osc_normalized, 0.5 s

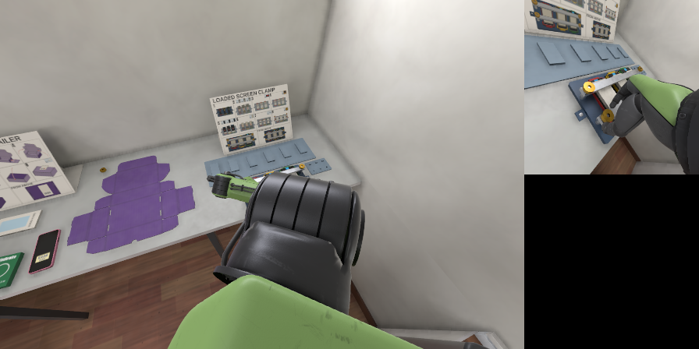R 307 -462 78, -1 1 -100, -35 -94 0, 21, tips 15 22 124, 15 72 125, 7 44 74, -10 40 66. Base. Head -68 53. Camera 78 -70 810, 23 -56 -80, -93 -37 0

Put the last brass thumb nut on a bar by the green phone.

[0.002, 0.003, 0.192, 0.000, 0.000, 0.000, 0.56, 0.000, 0.000, 0.000, 0.000, 0.000, 0.000, 0.000, 0.000, 0.000, 0.000, 0.000, 0.000, 0.000, 0.000, 0.000, 0.000, 0.000]
